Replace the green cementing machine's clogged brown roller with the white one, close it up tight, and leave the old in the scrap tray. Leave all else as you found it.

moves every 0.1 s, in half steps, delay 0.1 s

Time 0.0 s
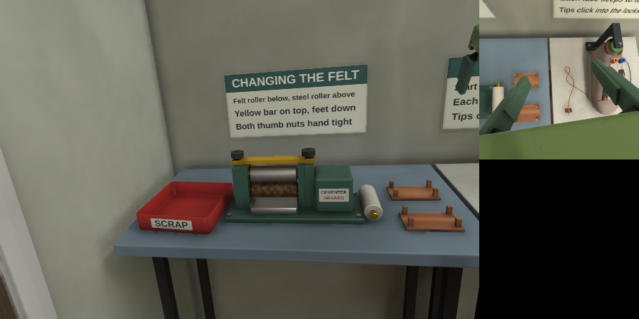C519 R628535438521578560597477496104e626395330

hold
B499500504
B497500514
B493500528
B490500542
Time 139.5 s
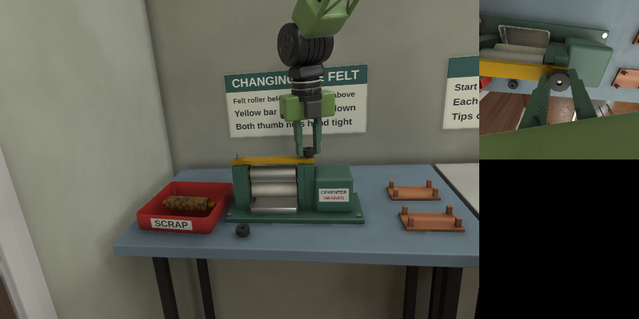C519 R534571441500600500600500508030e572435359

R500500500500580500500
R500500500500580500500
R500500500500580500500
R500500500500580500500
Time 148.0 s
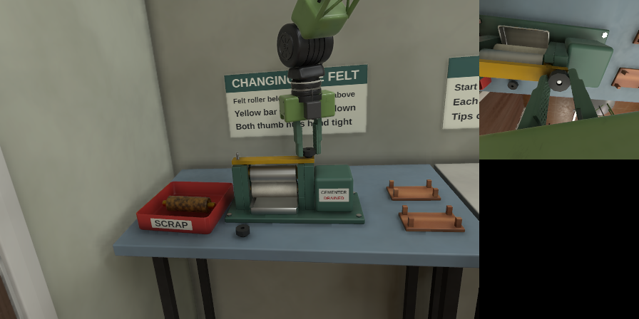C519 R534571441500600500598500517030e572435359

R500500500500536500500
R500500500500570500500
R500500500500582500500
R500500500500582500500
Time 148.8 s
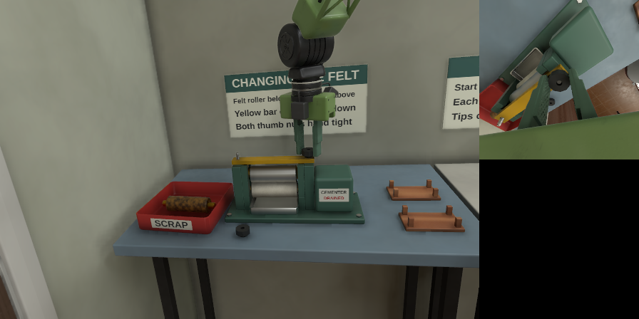C519 R534571441500600500570500429030e572435359

R500500500500582500500
R498500501500582500500
R498500501500582500500
R498500501500582500500
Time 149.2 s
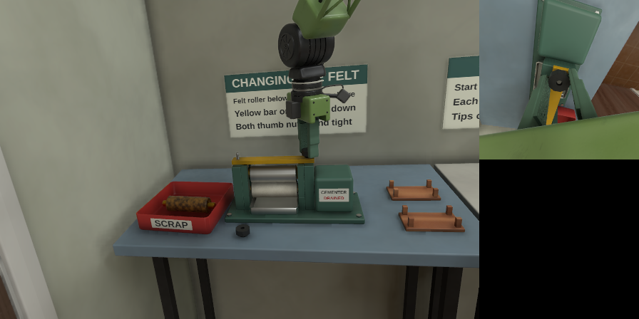C519 R534571441500600500516500401030e572435359

R499500503500582500500
R499500503500582500500
R499500503500582500500
R499500503500582500500
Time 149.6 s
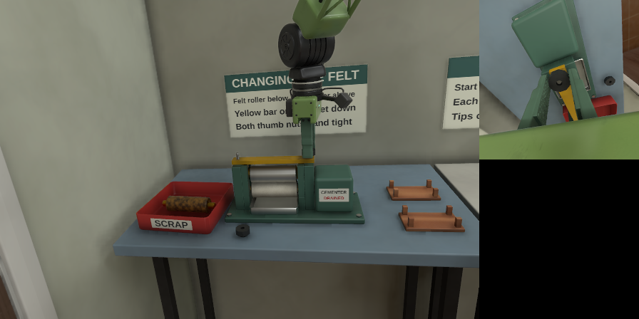C519 R534571441500600500455500411030e572435359

R499500503499582498500
R499500503499582498500
R499500503500582500500
R499500503500584500500
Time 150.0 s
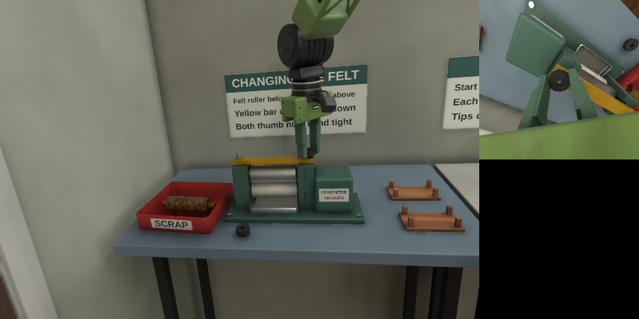C519 R534571440500600499411500454030e572435359

R499500503502584499500
R500500504502582499500
R500500504502582499500
R500500504502582499500
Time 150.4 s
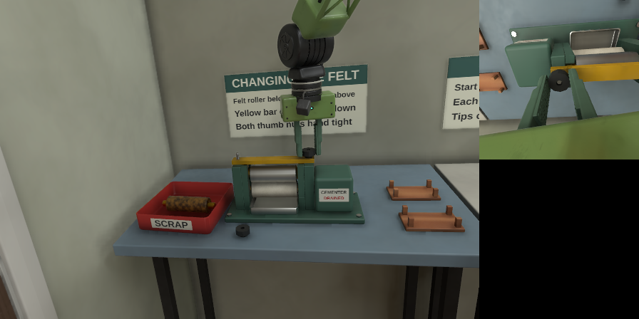C519 R534571440500600499401500515030e572435359

R500500504502580499500
R502500503502568499500
R502500503502556499500
R502500503499550498500
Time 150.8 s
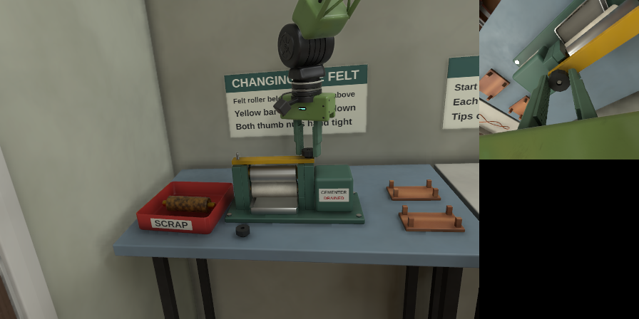C519 R534571441499600500424500565030e572435359

R502500503499548498500
R502500503502548499500
R502500503501548497500
R502500503499548498500
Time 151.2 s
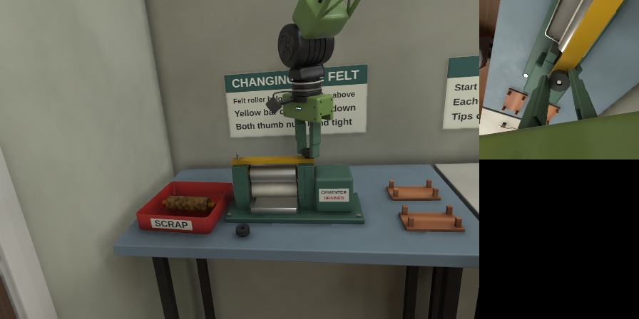C519 R534571441499600500452500588030e572435359

R502500503500548500500
R502500503500548500500
R501500502500548500500
R501500502500548500500
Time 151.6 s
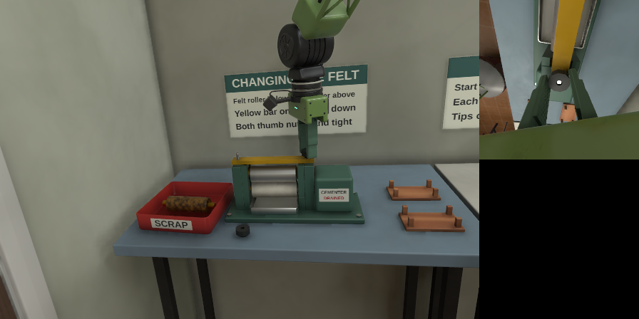C519 R534571441500600500487500599030e572435359

R501500502499550498500
R504500502499550498500
R501500502500548500500
R499500503500536500500
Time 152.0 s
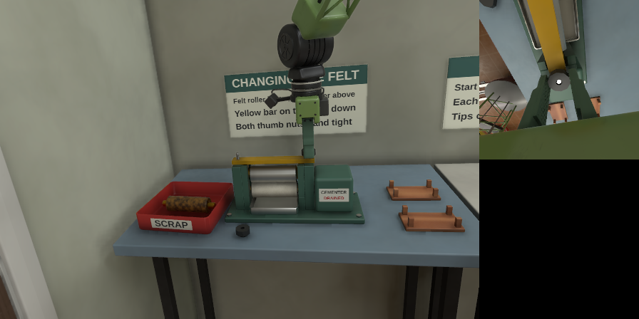C519 R534571441500600499523501597030e572435359

R499500503502524499500
R501500502502518499500
R501500502500516500500
R501500502500518500500
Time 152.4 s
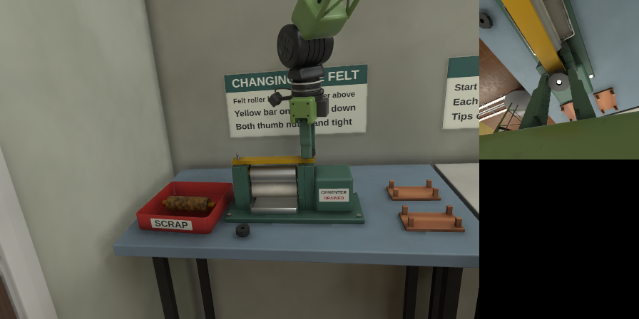C519 R534571441500600500540500591028e572435359

R499500503500518500500
R499500503500518500500
R499500503500518500500
R500500500500496500500
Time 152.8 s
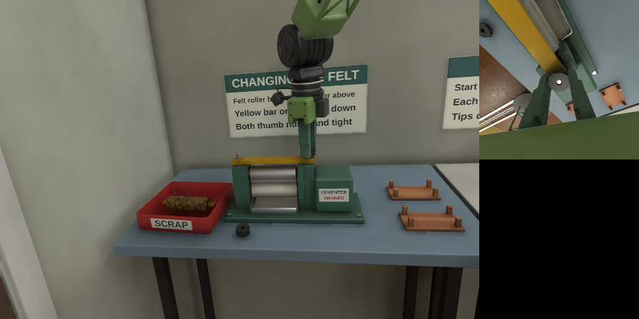C519 R534571441500600499551500586028e572435359

hold
hold
hold
hold
R500500500500516500500
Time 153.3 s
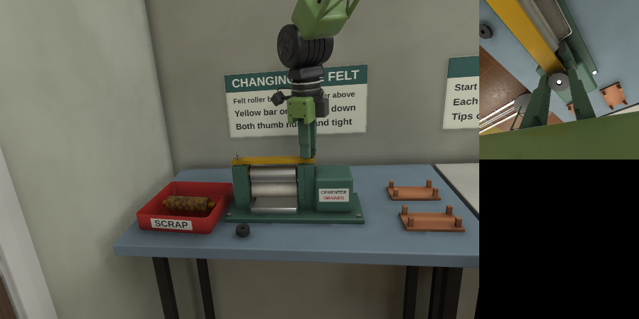C519 R534571441500600499549500587028e572435359

R500500500500538500500
R500500500500552500500
R500500500500550500500
R500500500500534500500
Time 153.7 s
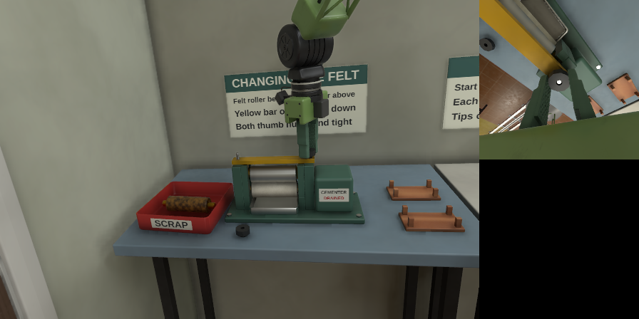C519 R534571441500600500569500572028e572435359

hold
hold
R500500500500506500515
hold
